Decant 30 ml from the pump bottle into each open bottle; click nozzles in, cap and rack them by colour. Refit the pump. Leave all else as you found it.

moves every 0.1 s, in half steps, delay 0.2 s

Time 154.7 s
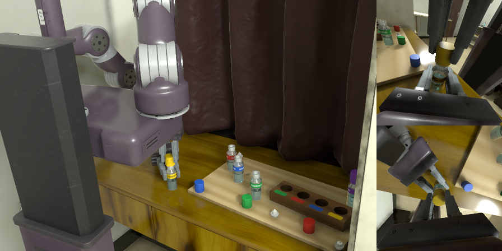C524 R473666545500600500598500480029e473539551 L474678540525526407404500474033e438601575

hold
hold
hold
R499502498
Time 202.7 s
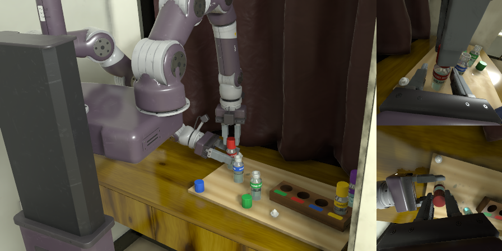C524 R525662565500600500596500473029e513540545 L528676562586526457455500411057e446602566

R508430486500496500500 L453484519500502500500
R523444472498492501500 L457484510500508500500
R543456451498488501500 L472488492500516500500
R560470429500484500500 L489490470500524500500
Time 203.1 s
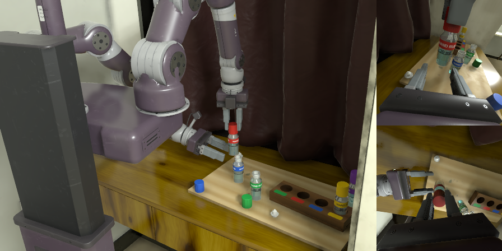C524 R527648563500600501597500476029e511528539 L520673565586526456455500411057e444598570

R573486412500480500500 L500492453500530500500
R581496402500476500500 L506494452500530500500
R584498403499476498500 L505496462499524498500
R582498404499476498500 L500498477500516500500
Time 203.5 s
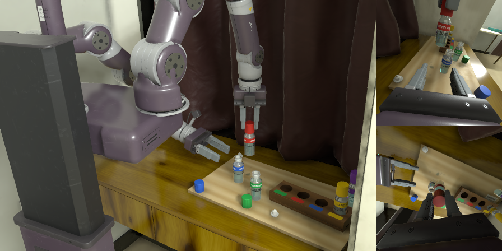C524 R543643545499600501600501491029e521522525 L519672557576526440438500422057e445598571

R582498404497476499500 L498496489
R581500402497476499500
R583500401499476498500
R571518413499478498500
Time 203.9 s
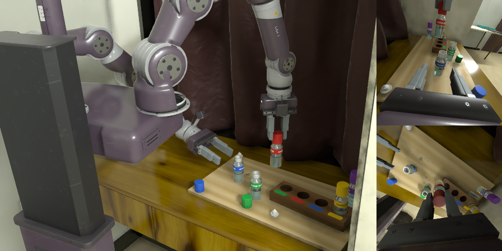C524 R558642527499600501600501506029e530522514 L519671554571526435432500426057e446599570

R552548436499484498500 L497498499
R531562463499490498500
R513556483
R503536493
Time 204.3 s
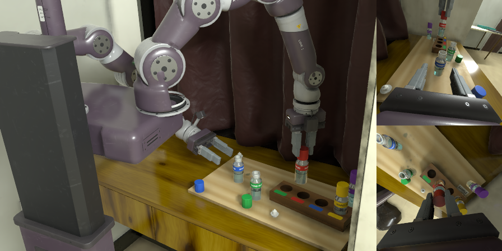C524 R572651511499600500598501520029e541532502 L519671554571526435432500426057e446599570

R498514497
hold
hold
hold
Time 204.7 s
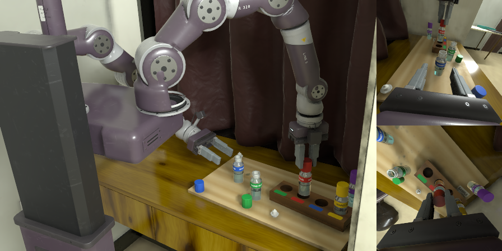C524 R573656510500600500598500520029e543536502 L519671554571526435432500426057e446599570

hold
R498500501
R496502500
R496504500
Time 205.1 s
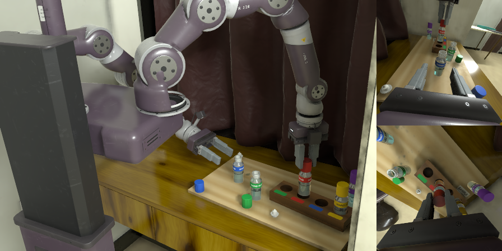C524 R573656510500600500598500520029e543536502 L519671554571526435432500426057e446599570

R497506499
R497510499
R497512499
R497512499
